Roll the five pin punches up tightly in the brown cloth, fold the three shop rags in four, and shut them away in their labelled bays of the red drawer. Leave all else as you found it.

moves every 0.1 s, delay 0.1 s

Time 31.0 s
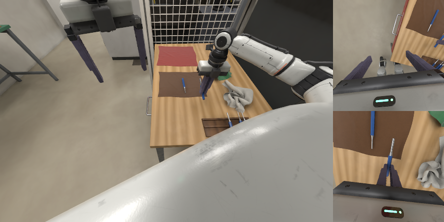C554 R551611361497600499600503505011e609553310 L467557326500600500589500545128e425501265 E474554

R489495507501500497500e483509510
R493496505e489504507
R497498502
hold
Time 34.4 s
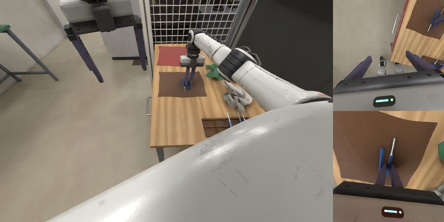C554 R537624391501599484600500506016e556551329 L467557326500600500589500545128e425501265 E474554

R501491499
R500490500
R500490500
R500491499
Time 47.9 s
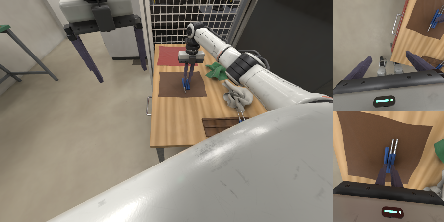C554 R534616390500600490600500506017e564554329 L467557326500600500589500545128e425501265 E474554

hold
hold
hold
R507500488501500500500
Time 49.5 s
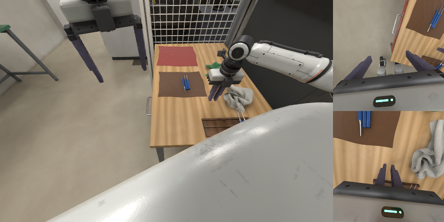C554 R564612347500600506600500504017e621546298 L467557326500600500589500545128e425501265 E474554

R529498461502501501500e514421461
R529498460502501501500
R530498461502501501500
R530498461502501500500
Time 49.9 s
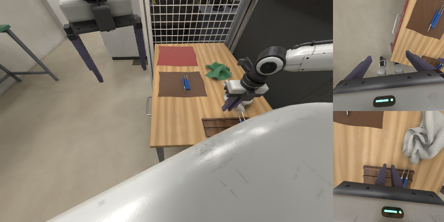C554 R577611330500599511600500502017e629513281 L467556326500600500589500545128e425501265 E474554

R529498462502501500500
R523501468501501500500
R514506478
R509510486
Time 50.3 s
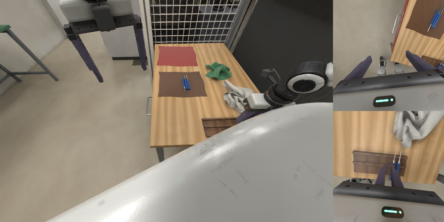C554 R589611315499599514600501500017e625495264 L467556326500600500589500545128e425501265 E474554

R507511488
R506511488
R506510488
R505508491
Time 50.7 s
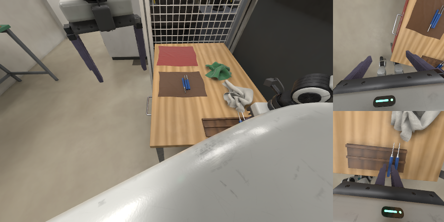C554 R592616310499599513600501500017e625493262 L467556326500600500589500545128e425501265 E474554

R502504495
hold
hold
hold
R500504501
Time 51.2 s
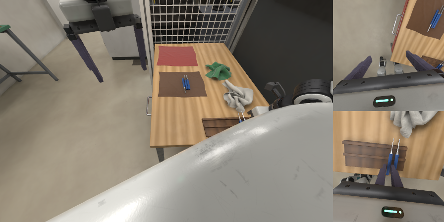C554 R593618308500599513600500500017e625493262 L467556326500600500589500545128e425501265 E474554

R501508502
R501509502
R501508502
R501506501
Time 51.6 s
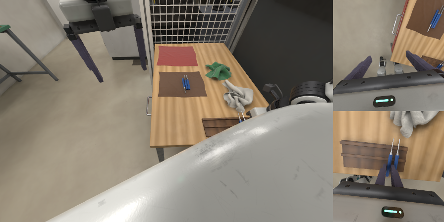C554 R593620308500599513600500500016e626496264 L467556326500600500589500545128e425501265 E474554

hold
hold
hold
hold
hold
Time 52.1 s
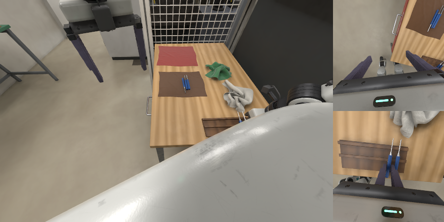C554 R593622308500599513600500500017e626497265 L467556326500600500589500545128e425501265 E474554

R500500500500500500493
hold
R500500500500500500493
hold
R500500500500500500494
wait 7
R500494501
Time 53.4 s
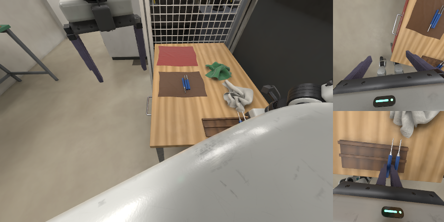C554 R593622308500599513600500500013e626497265 L467556326500600500589500545128e425501265 E474554

R500488502
R501486502
R501486503
R497483509
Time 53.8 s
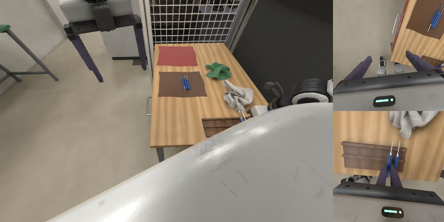C554 R593618309500599513600500500013e625494263 L467556326500600500589500545128e425501265 E474554

R492480515
R489478517
R490480516
R494488510
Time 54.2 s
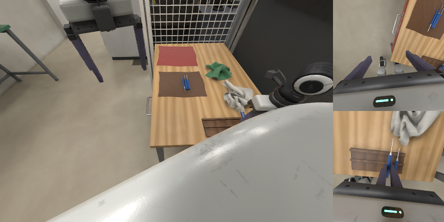C554 R590609314500599513600500500013e623491262 L467556326500600500589500545128e425501265 E474554

hold
hold
hold
Re502502498
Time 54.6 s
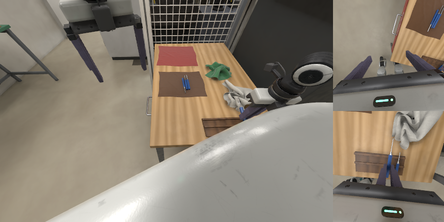C554 R589606317500599513600500500013e624491262 L467556326500600500589500545128e425501265 E474554

R500500501
R500501504
R499502508500499500500e506510505
R498503512500498500500e509516508
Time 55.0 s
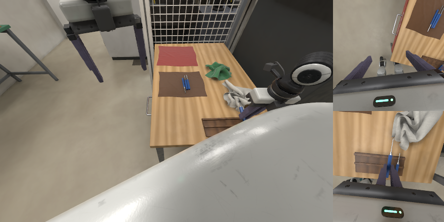C554 R589607318500599513600500500013e624493262 L467556326500600500589500545128e425501265 E474554

R498504516499498500500e509519513
R496504521499498500500e509524517
R494504524499498500500e509528518
R493505527499498500500e507532522
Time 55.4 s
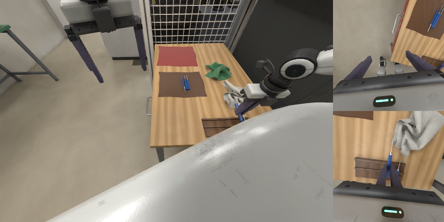C554 R587609326499599511600501503013e628502268 L467557326500600500589500545128e425501265 E474554

R491505529499498500500e505534525
R488504531499498499500e503538528
R485503531499499499500e499541530
R482502531499500500500e494541531
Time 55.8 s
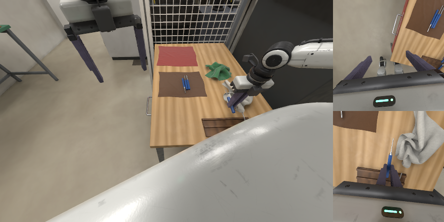C554 R582611339499600509600500506013e631517279 L467557326500600500589500545128e425501265 E474554

R480502531498500500500
R477501530
R474499527499500500500
R473498524498500499500
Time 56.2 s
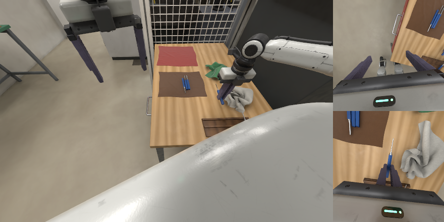C554 R573611352499600506600500506013e626535293 L467557326500600500589500545128e425501265 E474554

R472497521
R471497518499501500500
R471496514499501500500
R472495510499500500500e474519520
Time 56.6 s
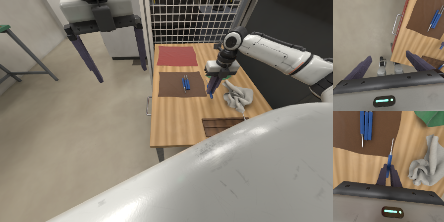C554 R560610361500600502600500505013e615548306 L467557326500600500589500545128e425501265 E474554

R475495507499500500500e476518516
R478496505499500500500e479513513
R482497503e483509510
R487497501
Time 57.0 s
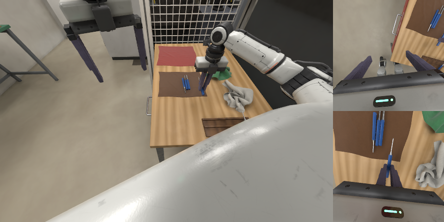C554 R549608364500600501600500505013e604555313 L467556326500600500589500545128e425501265 E474554

R493498501500500500500
R498499500
hold
hold
hold
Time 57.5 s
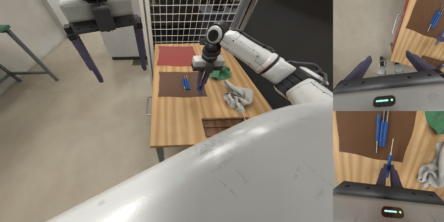C554 R547607364500600501600500505013e601557315 L467556326500600500589500545128e425501265 E474554

R491505516498500500500
R481510533497500500500
R477512540497500500500
R478512539498500500500
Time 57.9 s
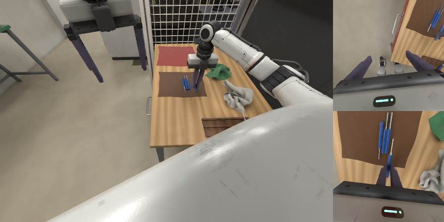C554 R541610373500600496600500505013e593558319 L467556326500600500589500545128e425501265 E474554

R479511538499500500500
R480510536500499500500
R487510525500499500500
R495510512
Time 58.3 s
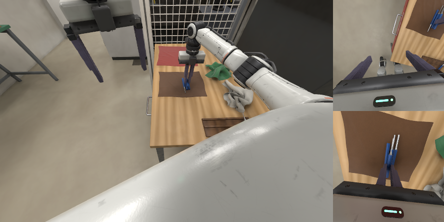C554 R533616388500600492600501506013e571556327 L467556326500600500589500545128e425501265 E474554

R500511506
R500511504
R500507502
hold
